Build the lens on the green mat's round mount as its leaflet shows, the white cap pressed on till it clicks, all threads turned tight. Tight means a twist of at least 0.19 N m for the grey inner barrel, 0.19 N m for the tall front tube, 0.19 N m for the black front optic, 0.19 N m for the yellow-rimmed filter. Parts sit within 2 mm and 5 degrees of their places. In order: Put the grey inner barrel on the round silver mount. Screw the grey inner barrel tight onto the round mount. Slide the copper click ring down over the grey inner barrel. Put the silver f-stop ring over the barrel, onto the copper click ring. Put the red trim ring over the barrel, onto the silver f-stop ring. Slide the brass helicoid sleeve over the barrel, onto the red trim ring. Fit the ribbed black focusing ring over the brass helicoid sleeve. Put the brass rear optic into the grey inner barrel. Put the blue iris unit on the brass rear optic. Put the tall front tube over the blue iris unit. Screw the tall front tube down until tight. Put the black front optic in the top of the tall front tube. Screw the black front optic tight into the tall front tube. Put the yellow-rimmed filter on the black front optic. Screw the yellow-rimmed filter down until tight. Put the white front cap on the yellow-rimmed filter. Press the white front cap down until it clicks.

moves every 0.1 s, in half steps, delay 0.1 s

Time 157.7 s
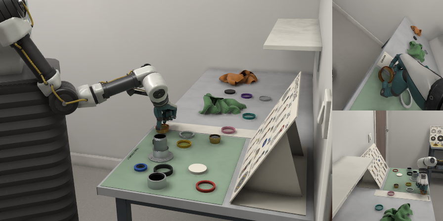C521 R493650601500600500528500596030t516517608i516579608m506545563r490543556l478542551e411605566

Rt500503499i500497499
Rt500499500i500501502
Rt500497502i500504505
Rt499495505i500505508
Rt499496504
Rt499496504i499500501m500499504r500499504l500499503
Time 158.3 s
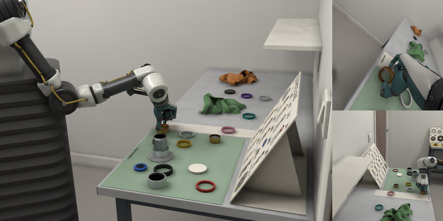C521 R493650601500600500528500596035t516514610i516582613m506545563r490543556l478542551e411605566

Rt500498502m500500506
Rt500499501m500500506r501497504l501498506
Rm500500506r500499505
R497494501m500499505r500499505l500500503
R497492501m500499504r500501503l500500502
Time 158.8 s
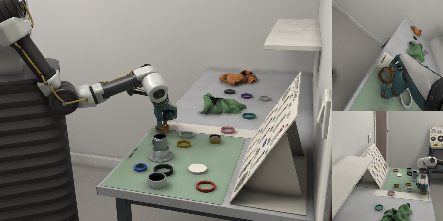C521 R493650601500600500528500596038t515510613i515582614m506544570r490540562l478539557e411605566

R497490501r500500502
R497484501
R497476501r500500501l501500501
R497472501r500500501
R497470503
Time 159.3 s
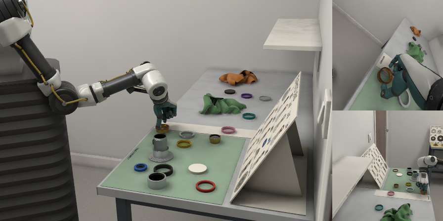C521 R492647601500600500528500596037t515510613i515582614m506543574r490540565l478539559e411605566

R497470503
R497472503
R497482501
R499490502
hold
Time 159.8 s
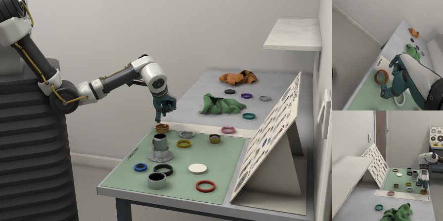C521 R492641601500600500528500596037t515510613i515582614m506543574r490540566l479539559e411605567

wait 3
Ri500501501m500500501
Rt501496505i501507506m500501512
Rt503488509i503515510m499514534
Rt497482509i507519508m499537546
Rt499483505i506515503m501557537
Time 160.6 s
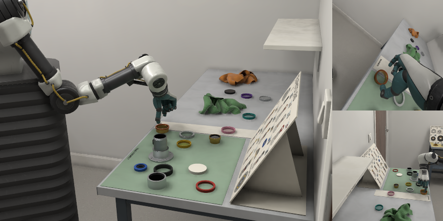C521 R492641601500600500528500596047t516506618i516591621m506544589r490540566l479539559e412605567

Ri506507500m501543518
Rt501495499m501526502
Rm500512499
hold
Rt500510501i500492501m500492500
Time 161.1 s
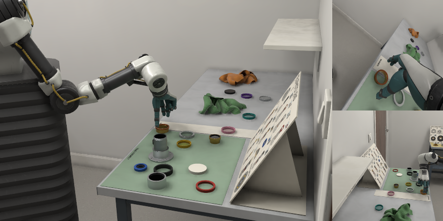C521 R492641601500600500528500596096t515488623i524605624m506602625r490540566l479539559e412605567

R497498501t500518501i500484501m500487500
Rt500517501i500485501m500488500
Rt500503500i500496500m500498500
Rt500510500i500495500m500493500r500500499l500500499
Rt500503500m500495500r499500500l500499500
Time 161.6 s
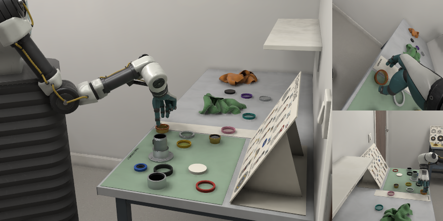C521 R492641601500600500528500596072t515505624i524590625m506592625r490540566l479539559e412605567

Rr500500501
Rt500505500i500497500m500497500r500500501
R497498501t500499500i500499500
R497500501
R497502501t500497500l500501500
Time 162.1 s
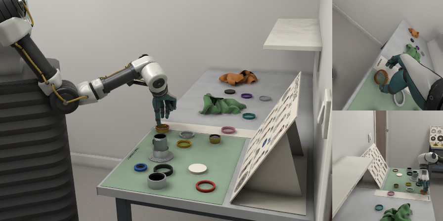C521 R492641601500600500528500596061t515510624i524585625m506586625r490540566l479538559e411605567

R497502501
R497504501
R497506501
R499508502
R499512502
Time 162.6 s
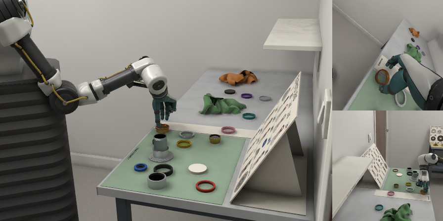C521 R492643601500600500528500596062t515508624i524585625m506586625r490540567l478539559e411605567

R497512501
R497512501
R497512501
R498510499
R498506499
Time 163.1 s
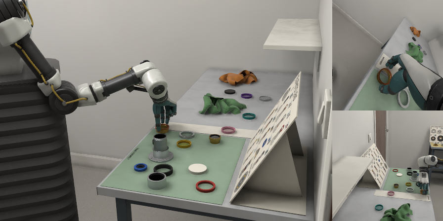C521 R492647601500600500528500596062t515508624i524585625m506586625r490540567l478539559e411605566

hold
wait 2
R497498501t500506500i500495500m500495500
R497500501
Ri500495500m500495500
Rt500505500i500495500m501495500
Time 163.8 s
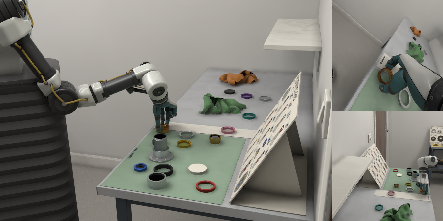C521 R492648601500600500528500596055t515512624i524582625m506582625r490540567l478539559e411605566

Ri500495500m501495500
Rt500499500i500495500m501500500
Rt500502500i500499500m500499500r500500499
Rt500508500i500499500m499498500r500500498l501500499
Rt501513499i500497500m499495499r500500497l501500497
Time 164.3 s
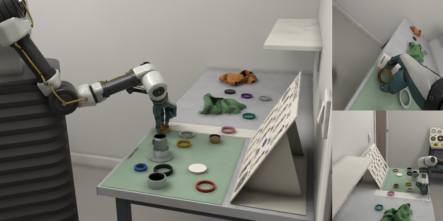C521 R492648601500600500528500596051t515512624i524577625m507579625r490540566l478539559e411605566

Rt501513499r500500497
Ri499493499m500492498r500500497l501500497
Rt501512498r500500497
Rr500500497l500500498
Rr500500497l500500498
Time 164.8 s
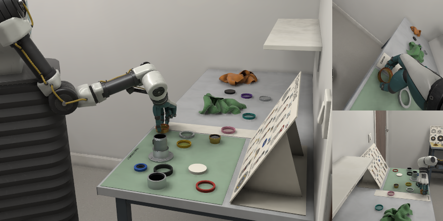C521 R492648601500600500528500596048t515515624i524577625m506578625r490540562l479539555e411605566

hold
Rr500501497l500501498
hold
R497494501
R497480501t500513499r500501498l500501498
R499466497500502500500
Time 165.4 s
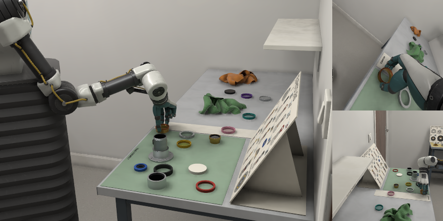C521 R492648601500600500528500596048t515515624i524577625m506578625r490541558l479540553e411605566

R498448480500506500500
R497438457500512500500r499502499
R497442430500520500500
R497452411500524500500
R499462399500528500500
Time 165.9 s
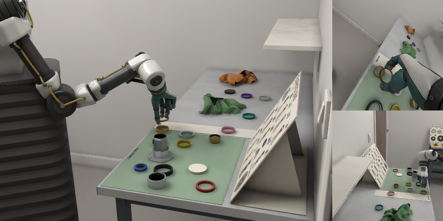C521 R492636593500600500536500593048t515515625i524577625m506578625r490543556l478541551e410606560

R498470396499530502500
R496476394499530502500
R498480396500528500500
R497486398500526500500
R497492405500524500500
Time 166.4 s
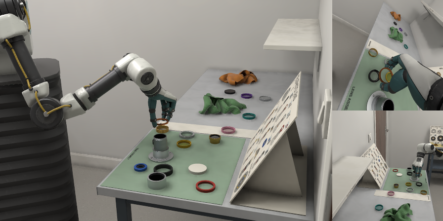C521 R492629565500600500559500581048t515515625i524577625m506578625r490543556l478541551e406606530

R497498423500516500500
R499502443500510500500
R500506468
R500508487
R499504497
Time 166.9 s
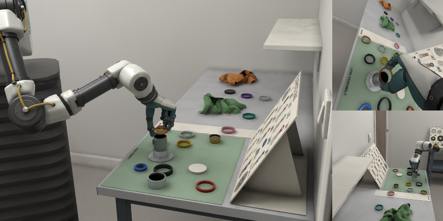C521 R492629546500600500569500572048t515515625i524577625m506578625r490543556l478541551e402597507

hold
hold
hold
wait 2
R501498504
Rm501494499
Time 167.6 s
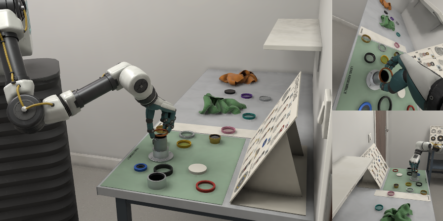C521 R492630546500600500569500572048t515515625i524577625m506578625r490543556l478541551e402597507

hold
hold
R497502501
R497506503
R497508503
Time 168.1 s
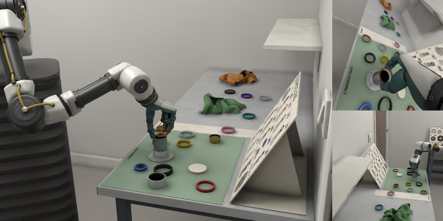C521 R492631546500600500569500572048t515515625i524577625m507579625r490543556l478541551e402598507

R497504501
R499504502
R499504502
R499504502
R497504501
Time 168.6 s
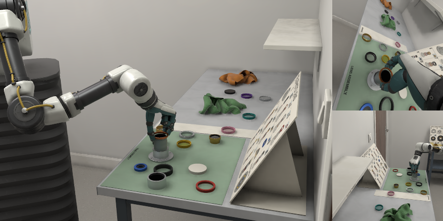C521 R492633546500600500569500572048t515515625i524577625m507579625r490543556l478541551e401598508

R499506502
R499512502
R499516502
R499520504
R501522504t501512498i500496500m499495499
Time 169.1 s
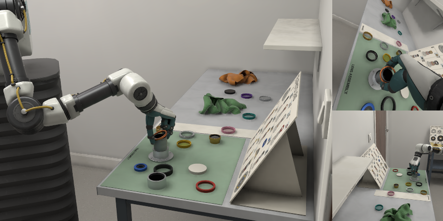C521 R492636546500600500569500572042t515517625i523574625m507575625r490543556l478541551e400599509

R501526504t501511498i500495500m499494499
R501522503m499494499
R499520502
R500516500t500510498
R500514500
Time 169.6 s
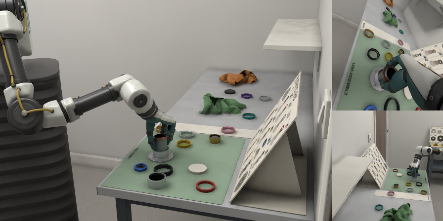C521 R492641546500600500569500572038t516519624i524571625m506573624r490543556l478541551e399601512

R500512500t499511498
R500510500
R500510500
hold
hold
R500506500499502502500t499505500i500499500m500498500
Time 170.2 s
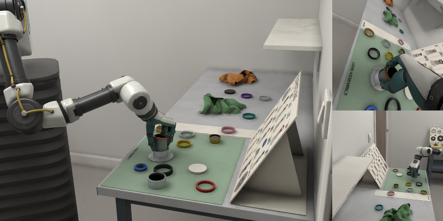C521 R492642546500600500569499572037t516519624i524571625m506573624r490543556l478541551e399601513

R500502500t500501500i500500501m500499500
R500498500t500498500i500502500m500502500
R500496500t500496500i500504500m500504500
R499494502t500490500i500514499m500511500r500499502l500499501
Rt500489500i500514500m500514501r501496504l501497503
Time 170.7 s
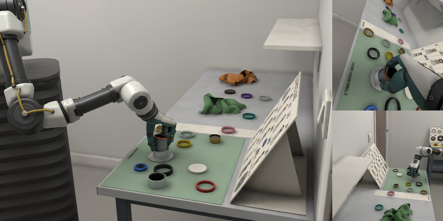C521 R492642546500600500570500572044t516516624i524574626m506576624r490543556l478541551e399601512

Rt500493500i500509500m500509501r500499505l501498505
R499494502r500499503
R499494502m500499500r500501505
Rl500501503
Rl500500504
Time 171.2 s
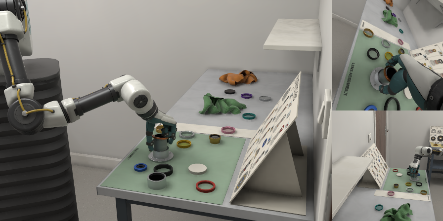C521 R492641546500600500570500572064t515507624i524586625m506586625r490541562l479539556e399601512

Rr500500502l500500503
R497496501498500499500
R499492502495500503500r500499501
R499486502492500506500r500499501
R499480502487500508500
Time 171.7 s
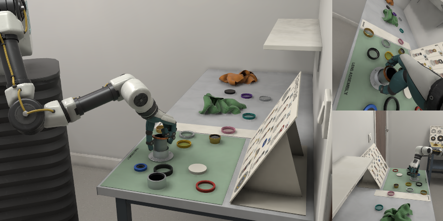C521 R492641546498600498570503572064t515507624i524586625m506586625r490541565l478539559e400601513

R501476503484500512500
R503474505484500512500
R503476505484500512500
R501480504487500508500
R501484504489500507500
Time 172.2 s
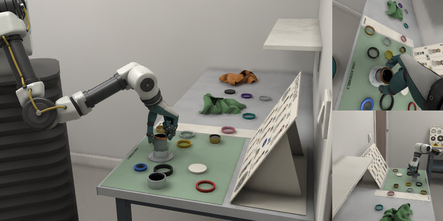C521 R492635546489598484569519570064t515507624i524586625m506586625r490540566l478539559e406603521

R501488504
R501492504497500503500
hold
hold
hold
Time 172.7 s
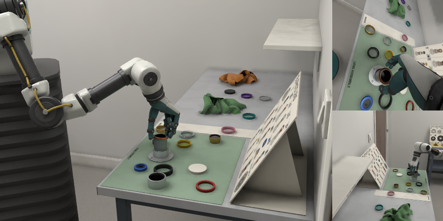C521 R492634546486597481568524569064t515507624i524586625m506586625r490540566l478539559e410603526

Rt500506500i500495500m500495500
R497498501
Rt499506500i500495500m500495500
Rt499505500i500495500m500495500
Ri500495500m500495500
Rt500499500i500495500m500495500
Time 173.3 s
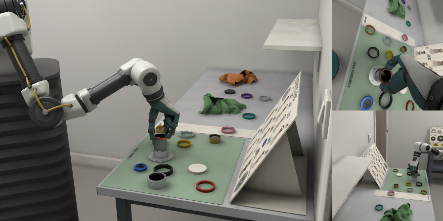C521 R492634546486597481568524569051t515513624i524579626m506579625r490540566l478539559e410603526

Rt500501500i500499500m500499500
Rt500506500i499498500m500498500r500500499
Rt501512499i499496499m500496499r500500497l501500497
Rt501513499i499495499m500495499
Rr500500497
Rt500512498i500493499m500493498r500500497l501500498
Rr500500497l501500498
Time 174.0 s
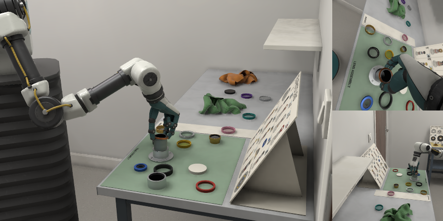C521 R492634546486597481568524569048t515515624i523577625m506579626r490540563l479539557e409603526

Rr500500497l500500498
Rt500512499r500500497l500500498
hold
Rm500494499r500501498l500501498
hold
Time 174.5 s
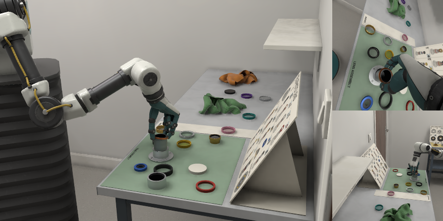C521 R492634546486597481568524569048t515514624i524577625m506578625r491540559l479539554e409603526

hold
Ri499494500r499501499l500501499
hold
hold
Ri499494499r500501499l500501499
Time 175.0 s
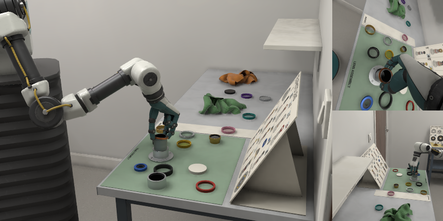C521 R492634546486597481568524569048t515514624i524577626m506578625r490541557l478541552e410603526

hold
R498496499501500498500
R498496499503500497500
R498496499506500496500
R498496499509500492500
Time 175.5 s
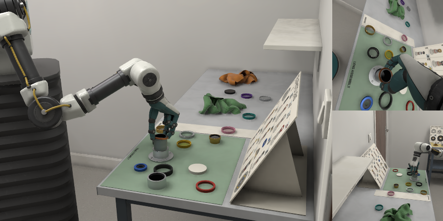C521 R492634546487598482568522570048t515515624i524577625m506578625r490542556l478542551e409603525

R496496499511500491500
R496496499514500490500
R496494499514500490500
R496494499514500490500
R496494499513500492500
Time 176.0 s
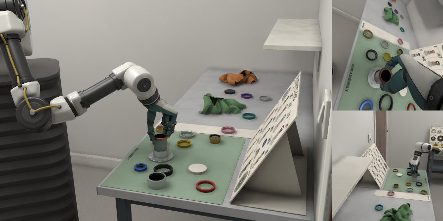C521 R492633546495600493570508571048t515514624i524577625m506578625r490542556l478542551e404601515

R498496499510500495500
R498496499506500496500
hold
hold
R499500502501500503500
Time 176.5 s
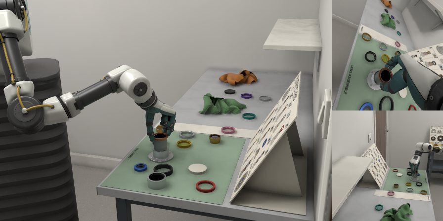C521 R492633546500600499570501572048t515515624i524577625m506578625r490542556l478542551e401599509

R499502502
R499504502
R499504502502500501500
R499506502
R500508500
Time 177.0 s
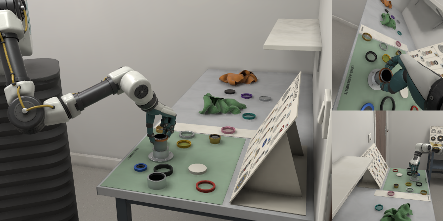C521 R492634546498600501570501572048t515515624i524577625m506578625r490542556l478542551e401599509

R499510502
R499512502
R499514502
R499516502
R499516502
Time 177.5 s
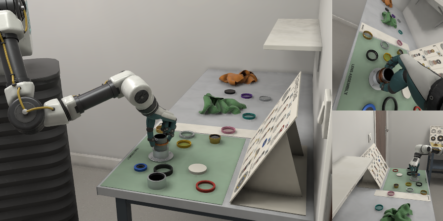C521 R492638546498600501570501572048t515515624i524577625m506578625r490542556l478542551e400600510

R499516502
R497512501
R499508502
R499506502
R499504502
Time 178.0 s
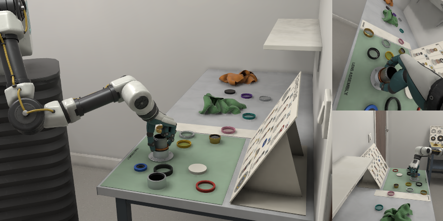C521 R492642546498600501570501572048t515515624i524577625m506578625r490542556l478542551e400601512

R499502502
R499502502
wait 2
Rt499509499i500496500m500495499r500501500
Rt500503500i500499500m500498500
Rt500499500i500501500m500501500r500499500
Rt500497500i500503500m500503500r500499500
